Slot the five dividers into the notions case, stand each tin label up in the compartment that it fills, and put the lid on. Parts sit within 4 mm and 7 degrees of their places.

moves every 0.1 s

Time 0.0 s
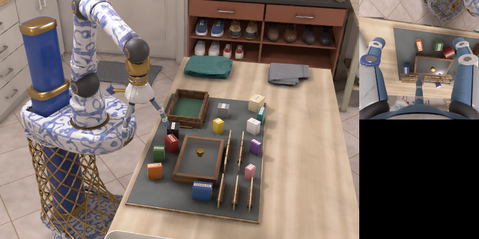C534 R470697542500600500555500583142t500418647i571541647m429541647e422623607

hold
R501500501500501500500t500506500i495497500m505497500
R503500502500504500500t500512500i490494500m510494500
R507500504500508500500t500511500i490494500m510494500
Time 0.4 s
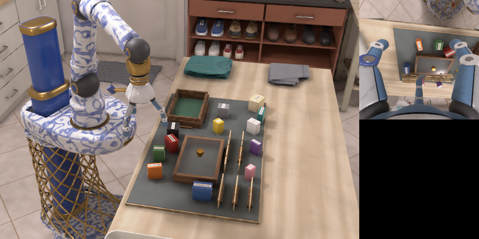C534 R471697543500600500559500581130t500427647i563536647m437536647e423623607

R510500506500513500500t500509499i491495499m509495499
R514500508500518500500t500506500i491495500m509495500
R518499510500523500500t500505500i490495500m510495500
R518500510500523500500t500506500i490494500m510494500
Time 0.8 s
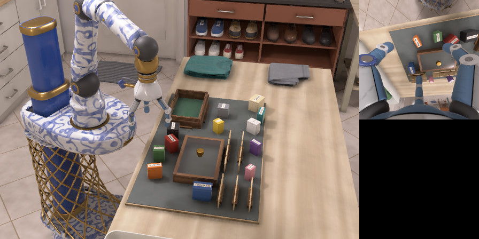C534 R477697547500600500579500561107t500436647i552530647m448530647e424624607

R516500508500520500500t500507500i490494500m510494500
R512502506500515499500t500508500i490494500m510494500
R507504504500510499500t500508500i490494500m510494500
R503503503t500508500i490494500m510494500
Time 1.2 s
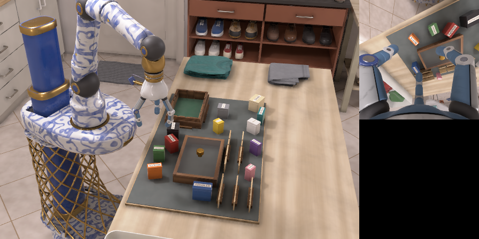C534 R481698549500600500589500546085t500444647i541524647m459524647e426624607

R501501501500501500500t500508500i490494500m510494500
Rt500508500i489494500m511494500
R500500500t500511500i489494500m511494500
Rt500512500i489494500m511494500
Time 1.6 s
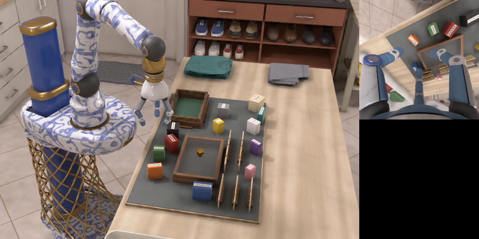C534 R481698549500600500589500545055t500457647i527516647m473516647e426624607

Rt500512500i489494500m511494500 B502497504
Rt500512500i489493500m511493500 B507489515
Rt500513500i495497500m505497500 B515477531
Rt500513500i495497500m505497500 B522465547
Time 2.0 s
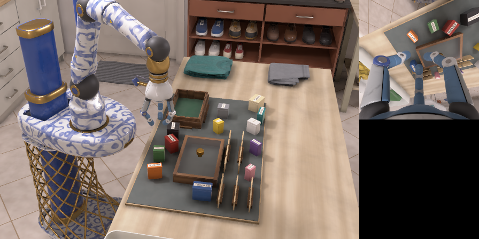C534 R486698547500600500587500550028t500473647i517510647m483510647e427624603

Rt500513500 B529456559
Rt500503498i493496497m507496497 B533451566
Rt500508496i486492493m514492493 B535449570
Rt500501499i498499499m502499499 B533451568
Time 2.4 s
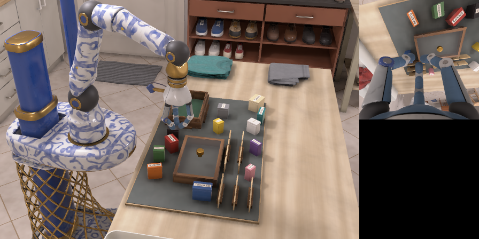C534 R501698541500600500575500566007t500483644i507504643m493504643e432624585

Rt500507499i495497498m505497498 B530455562
Rt500510496i491495494m509495494 B526462553
Rt500512495i488493492m512493492 B519472538
Rt500496503i508505504m492505504 B511483522
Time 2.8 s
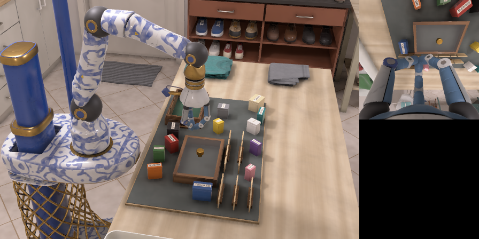C534 R513699539500600500565500576000t500491643i506502642m494502642e439624572

hold
Ri507505504m493505504
hold
hold
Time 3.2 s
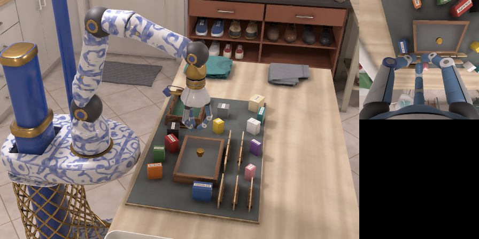C534 R513698539500600500565500576015t500485646i513507647m487507647e440624571

hold
hold
R503500505
R507500510
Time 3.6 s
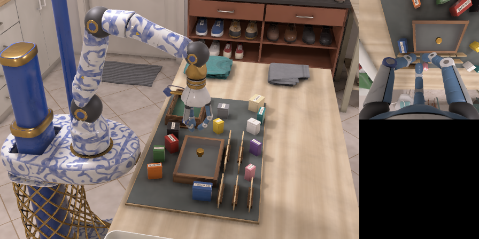C534 R514698540500600500565500576015t500484647i513507647m487507647e440624571

R513500520
R519500530
R526501540
R532503547
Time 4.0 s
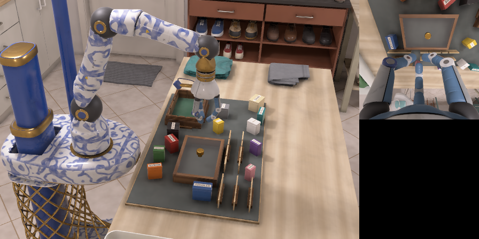C534 R521699551500600500565500576015t500484647i513507647m487507647e444625572

R533509550
R533516551
R531524547
R529530545
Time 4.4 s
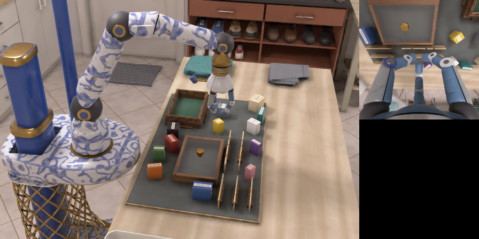C534 R536706574499600499565501576015t500484647i513507647m487507647e455629577

R528536542
R525540538501500499500
R521544532
R517546526
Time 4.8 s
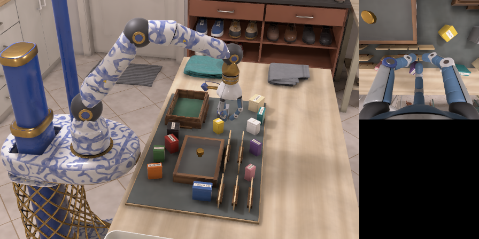C534 R546724590499600500565501576015t500484647i513507647m487507647e468637582

R510541516
R505533507
R501522502
R500513500
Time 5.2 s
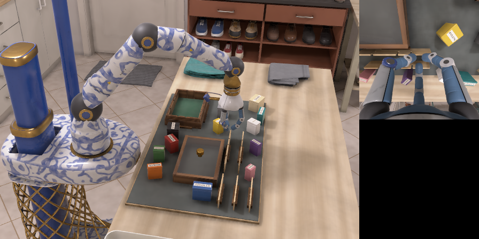C534 R549736593500600500565500576015t500484647i513507647m487507647e474642584

R499506499501500500500
R500502499
hold
hold
hold
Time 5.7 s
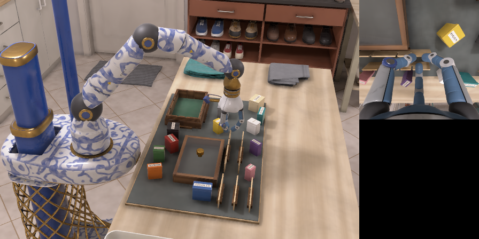C534 R548737593500600501565500576015t500484647i513507647m487507647e475642584

R501503499
R502507498
R502513498
R501516499
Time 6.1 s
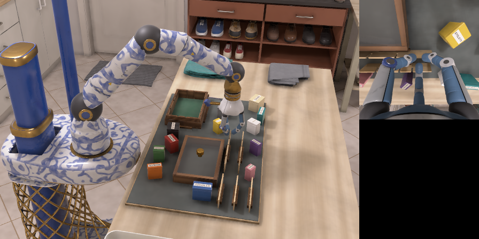C534 R549741592500600501565500576015t500484647i513507647m487507647e476644584

R500516500
R500514500t500503500i497499500m503499500
R500508500t500505500i496498500m505498500
R500504500t500505500i495497500
